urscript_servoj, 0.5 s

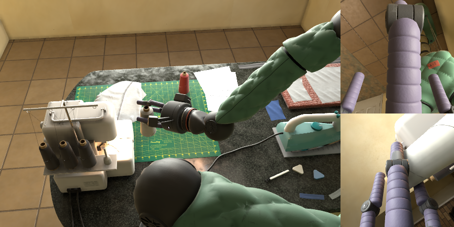R joints 20 7 27 105 29 -47 55, 605 -487 320, 75 -58 -31, -26 18 -95, 42. L joints -29 42 -6 68 -18 86 31, 571 -20 426, 0 0 -100, 0 -100 0, 102. Torso joints 357. Camera 586 143 971, -6 -68 -73, -100 9 0
servoj([0.3477, 0.1228, 0.4649, 1.8389, 0.5109, -0.8269, 0.9522]) # right
rq_move(149) # right
servoj([-0.4982, 0.7371, -0.1068, 1.1930, -0.3084, 1.4943, 0.5490]) # left
rq_move(0) # left
set_torso([0.357])

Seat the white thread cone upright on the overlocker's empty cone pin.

servoj([0.1462, 0.2486, 0.4317, 1.7170, 0.7268, -0.8531, 0.8041]) # right
rq_move(176) # right
servoj([-0.4991, 0.7360, -0.1066, 1.1942, -0.3081, 1.4940, 0.5500]) # left
